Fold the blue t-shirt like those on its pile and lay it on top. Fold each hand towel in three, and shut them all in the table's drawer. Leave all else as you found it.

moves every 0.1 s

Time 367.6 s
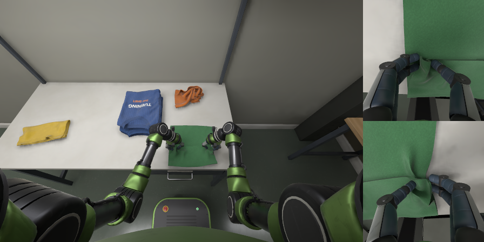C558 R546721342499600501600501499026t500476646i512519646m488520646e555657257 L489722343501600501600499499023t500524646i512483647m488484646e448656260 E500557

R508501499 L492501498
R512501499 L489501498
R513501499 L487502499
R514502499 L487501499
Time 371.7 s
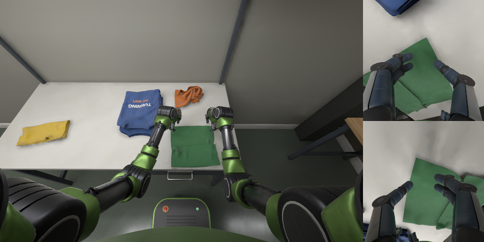C558 R546710376500600500537500407043t500470646i512530646m488529647e554653272 L490710376500600501554500584042t500530645i512471647m488471647e454650278 E500557

hold
hold
R501504499 L499504499
R502508499 L499509498
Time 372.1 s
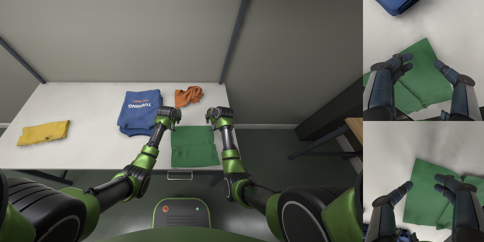C558 R547711376500600500537500407043t500470646i512530646m488529647e554653273 L490711376500600501554500584042t500530645i512471647m488471647e454651278 E500557

R503515499 L499515497
R504520499 L499520497
R503523499 L499523497
R503524499 L499524498
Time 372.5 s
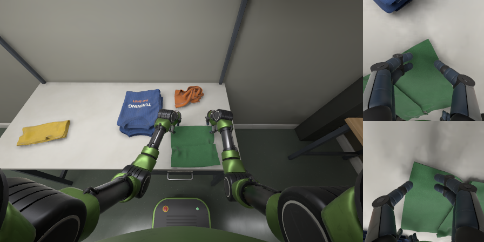C558 R548718376500600500537500407043t500470646i512530646m488529647e554653273 L489718376500600500554500584042t500530645i512471647m488471647e454651278 E500557

R502520499 L499521498
R501516499 L499516498
R500509499 L500509498
hold
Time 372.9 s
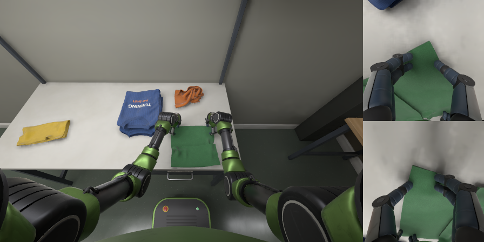C558 R548722376500600500537500407043t500470645i512530646m488529646e554653274 L489722376500600501554500584042t500530645i512471646m488471647e454650279 E500557

hold
Ri500500501 Lt500501500m500499500
L500503499
hold
Rt500505500i500495500m500496500 L499503498t500496500i500504500m500504500
R500503497 L499503497
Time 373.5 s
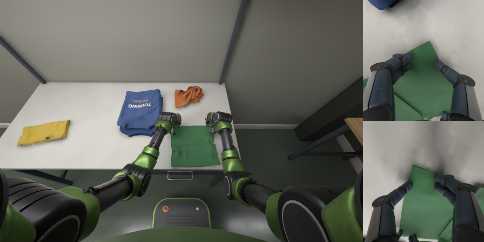C558 R548722377500600500537500407041t500471645i512529647m488529646e554652275 L489722376500600501554500584042t500530645i512471646m488471646e455650280 E500557

R500503496t500505500i500495500m500496500 L498503496t500496500i500504500
R501502495t500505500i500495500m500496500 L498503495t500496500i500504500m500504500
R501502494t500505500m500496500 L497503495t500496500i500504500m500504500
R501502494t500505500i500496500m500496500 L497503495t500496500i500504500
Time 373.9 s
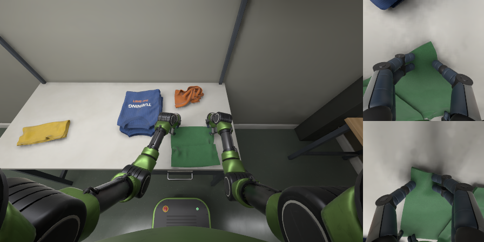C558 R549722376500600500537500407030t500476646i512524646m488524646e554653274 L489722375500600501554500584033t500526645i512476646m488476646e454651279 E500557

R501502495t500505500i500496501m500496501 L497503495t500495500i500504500m500503500
R501502495t500505500i500496501m500497501 L497503495i500504501m500503501
R501502495t500506500i500496501m500496501 L497503495t500495500m500503501
R502503494t500506500i500495500m500495500 L497503495t500495500i500504501m500503501
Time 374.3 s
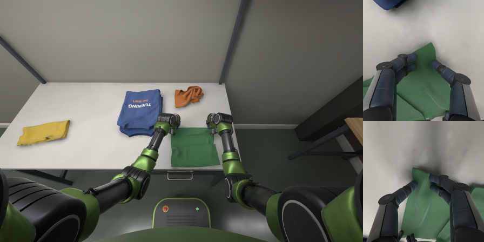C558 R549722375500600501537501407021t500481646i512519647m488519647e554653272 L488722374500600501554499584026t500523646i512480646m488480646e454651278 E500557

R502503494t500506500i500494500m500495500 L497503495t500494500i500505501m500504501
R502503494t500506499i500495500m500495500 L496503494t500494499i500505500m500504500
R502503494t500502499i500495500m500495500 L496503494t500498499i500505500m500504500
R502503494i500495500m500495500 L496503494i500505500m500504500
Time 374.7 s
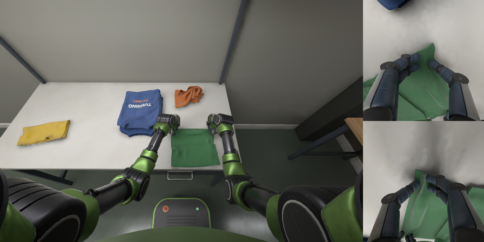C558 R549722373500600501537501407011t500485646i512512646m488513646e555654271 L488722373500600501554499584018t500521646i512486646m488485646e453652276 E500557

R502503495i500495500m500496500 L496503495i500505500m500503500
R502503495i500495500m500496500 L496503495m500503501
R502503495i500495500m500496500 Lt500499499i500504500m500503501
Ri500496500m500496500 Li500504501m500503501
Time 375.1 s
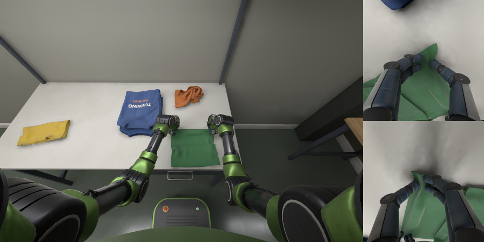C558 R550722372500600501537501407008t500483646i512508646m488509646e555654270 L487722372500600501554499584015t500522646i512490646m488490646e453652275 E500557

Rt500501499i500495500m500496500 Lt500499500i500504501m500504501
Rm500496500 L498503498i500504500
Ri500495500m500496500 Li500505500m500504500
Rt500501500m500495500 Li500505500m500505500
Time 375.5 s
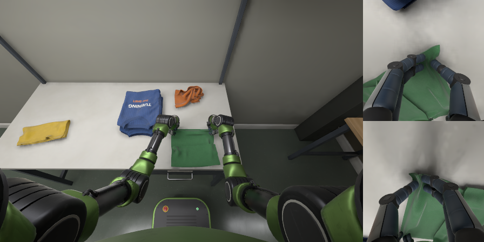C558 R550722372500600501537501407006t500481646i512503647m488505647e555654270 L487722372500600501554499584011t500523646i512496646m488495646e453652275 E500557

Rt500501500m500495500 Lt500499499
Rt500507498i500495498m500496498 Lt500497499i500501500m500499500
Rt500519492i500487493m500488493 Lt500486495i500507496m500506496
Rt500529485i500480488m500481488 Lt500476490i500514491m500514492
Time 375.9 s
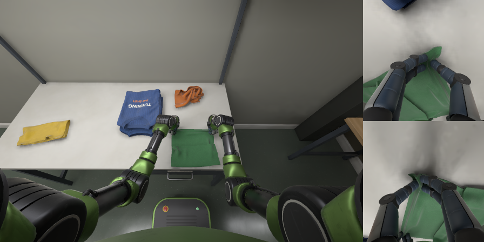C558 R550722372500600501537501407001t500483645i512500646m488502645e555654270 L487722372500600501554499584004t500521645i512501645m488499645e453652275 E500557

Rt500529485i500479488m500480489 Lt500471486i500519489m500518490
Rt500528485m500481489 Li500517490
Lt500476488
R501500498 L498500498
R501495497 L498495498
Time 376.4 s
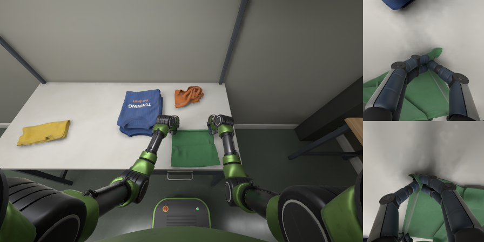C558 R550722372500600501537501407000t500484645i512500646m488501645e555654269 L487722372500600501554499584000t500516643i512503644m488503643e453652275 E500557

R501488496499500499500 L498488496
R501479493 L499479493499501500500
R501473490499500499500 L499472489499502500500
R501470485498499500500 L500470485498503500500
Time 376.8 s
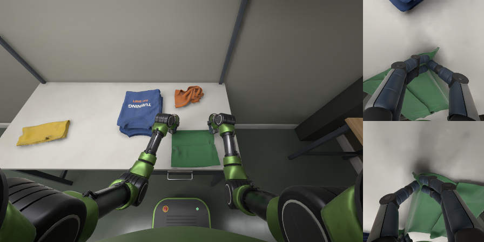C558 R550716369500600500537500407000t500484645i512500646m488501645e554655267 L487716369500600500555500583000t500516643i512503644m488503643e452653272 E500557

R501471482 L500471481498504500500
R502474479497499500500 L500474477497504500500
R502477476497499500500 L500477475497504500500
R502479474497498500500 L501480472497504500500
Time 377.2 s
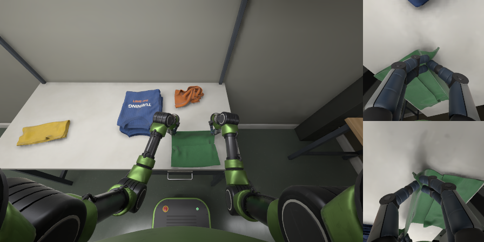C558 R550707363500600497538497408000t500484645i512500646m488501645e555656262 L487707362500600497559502581000t500516643i512503644m488503643e451654267 E500557

R502482471497498500500 L501482470497505500500
R502485470497498500500 L501485468497505500500
R502488469 L501488468497505500500
R502492468497499499500 L501493467497504500500
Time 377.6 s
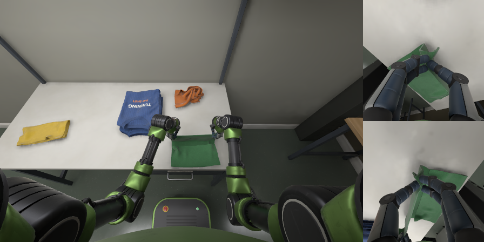C558 R551703353500600494540495409000t500484645i512500646m488501645e554657255 L488703352500600495563504577000t500516643i512503644m488503643e449656261 E500557

R502495468 L501496467497504500500
R502499468498499500500 L502500466
R502503468498499500500 L502503466498502500500
R502507469 L501507467
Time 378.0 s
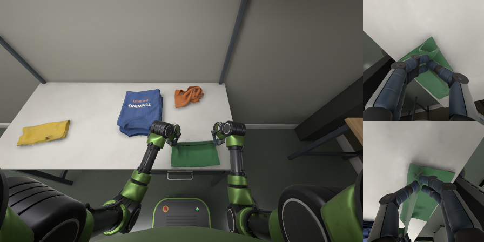C558 R551703342500600492541493409000t500484644i512500646m488501645e554657246 L488703341500600492566506575000t500516643i512503644m488503643e446657253 E500557

R502512470 L501512469499501500500
R502517473 L501517471
R502521476 L501521474
R501525480 L500525479
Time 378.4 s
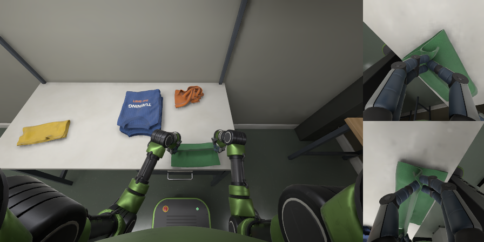C558 R552707335501600492541492409000t500484644i512500646m488501645e554657237 L489708332500600492566507575000t500516643i512503644m488503643e443657245 E500557

R501526485 L500527484
R501525490 L500525490
R501519494 L500519494
L499512497
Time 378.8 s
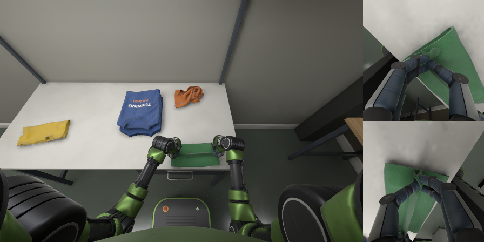C558 R552716331501600491541492409000t500484644i512500646m488501645e553657234 L489716328500600491566507575000t500516643i512503644m488503643e442657241 E500557

R500504498
hold
R500500499
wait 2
R500500499499500500500t500521490i500487492m500488493 Lt500482491i500509494m500507495
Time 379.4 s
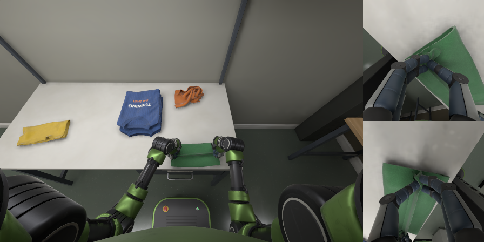C558 R552717331501600491541492409000t500484644i512500646m488501645e553656233 L489717328500600491566507575000t500516643i512503644m488503643e442657241 E500557

R500501499t500504497i500508499m500508500 L500501499499500500500t500498499i500488501m500487502
R500502498498500500500t500486501i500528501m500522502 L500502498498500500500t500514502i500470503m500470504
R500502498497500500500t500481501i500526501m500528501 L499503498497500500500t500519503m500472504
R500502497497500500500t500481502i500527501m500526501 L499503498497500500500t500519503i500473502m500474502
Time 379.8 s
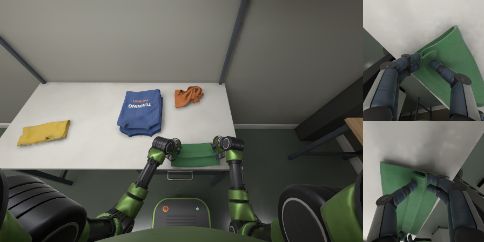C558 R552718330501599489541490410028t500474645i512520646m488519646e553657234 L489718328500599490566508574028t500526645i512481646m488480647e442657242 E500557

R500502498497500500500t500491501i500514500m500515500 L500502498497500500500t500510501i500486500m500486500
R500502498t500495500i500507500 Lt500505500
Rm500502500 L500501499m500498500
Rt500498500
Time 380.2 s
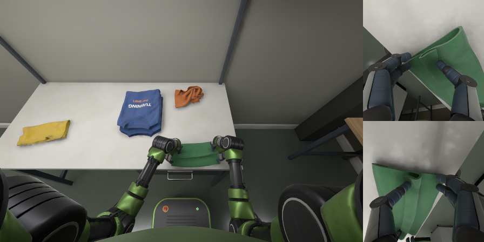C558 R552718330500599487541488410051t500465645i512533647m488533646e553657235 L489719327500599487566510574051t500535646i512467647m488467647e442657243 E500557

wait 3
Rt500499501 Lt500501500
Lt500500499
Lt500499500
hold
Rt500499500 Lt500500501
hold
hold
Rt500499500
hold
hold
R499499496497500500500 L500498496497500500500
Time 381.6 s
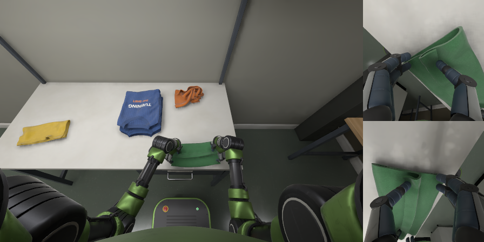C558 R552718330500599487541488410050t500466646i512533647m488533646e553657235 L489719327500599487566510574051t500535646i512467646m488467647e442657243 E500557

R499498493494500500500 L500497493494500500500
R500497489490500500500t500499500 L500497489491500500500
R500497485489500500500t500501500 L500497486490500500500t500499500
R500498482 L500498482492500500500
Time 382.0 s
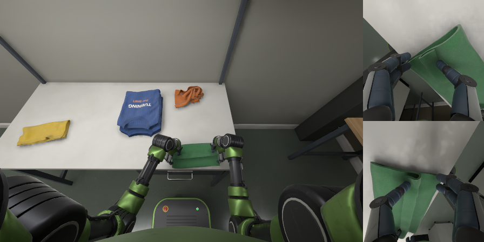C558 R552718327500598478541480411051t500465646i512533647m488533646e554657237 L489718324500598479566516573051t500535646i512467646m488467647e443657244 E500557

R500498480 L500498481
R500499480 L499499479
R500499480t500501500 L499500480t500500499
R499500480 L500500480
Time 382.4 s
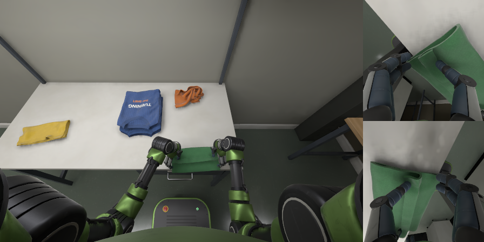C558 R552717321500597475541477412051t500466646i512533647m488533646e553656233 L489718319500597475566519572050t500534646i512467646m488467647e441657240 E500557

R499500480 L500500481
R499500481 L500500481500501500500
R500500481 L500500481500502500500
R500500480 L500500481
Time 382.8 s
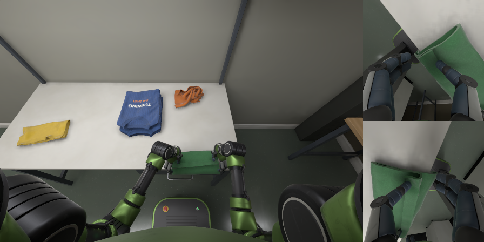C558 R552717314500597475541477412050t500466646i512533647m488533646e553655227 L489718312499597475567519572050t500534645i512467646m488467647e439657236 E500557

R500500480 L500500482499502499500t500500501
R500500483 L500500484
R500500487 L499500488500502499500
L500500492500501500500
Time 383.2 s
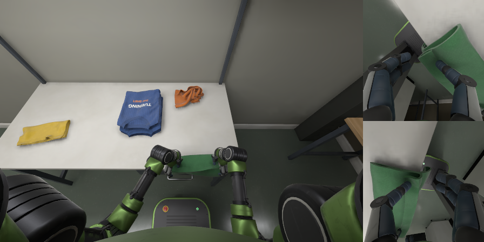C558 R552717309500597475541477412050t500466646i512533647m488533646e552654221 L489718307500597475568519570050t500534646i512467646m488467647e436656232 E500557

hold
hold
R500500499
hold
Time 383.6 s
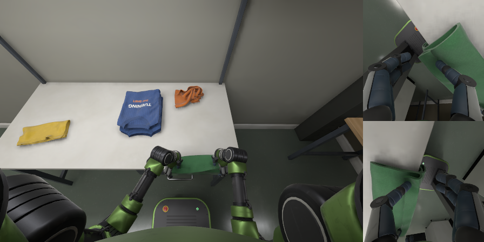C558 R552717308500597475541477412050t500466646i512533647m488533646e552654220 L489718306499597475569519570050t500534646i512467646m488467647e436656232 E500557

hold
hold
hold
R500501499 Lt500501500
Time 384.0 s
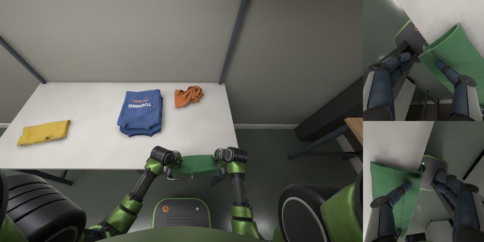C558 R552717308500597475541477412050t500466646i512533647m488533646e552654220 L489718306499597475569519570050t500534646i512467646m488467647e436656232 E500557

hold
Rt500499500
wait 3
Lt500500499
R500500501 L500500501
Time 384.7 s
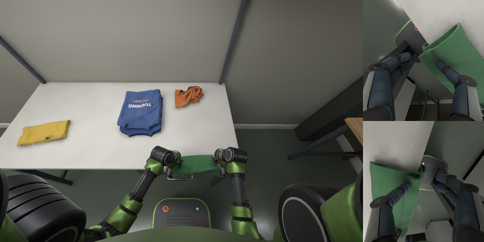C558 R552718308500597475541477412050t500466645i512533647m488533646e552654220 L489718306499597475569519570050t500534645i512467646m488467647e436656232 E500557

R500501503 L500500503
R500501507 L500501507t500501500
R500501512 L500500511
R500500515 L500500515t500501501
